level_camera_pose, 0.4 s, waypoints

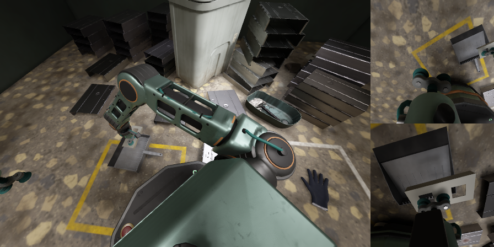R -320 683 339, -1 100 1, 18 -1 98, 0. L -520 417 61, 0 100 0, 78 0 63, 40. Camera 812, 0 83 56, 100 0 0
R420671335499600501518499598000 L370604265500600500578500563040

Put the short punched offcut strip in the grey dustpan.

R411684323500600501519499598000
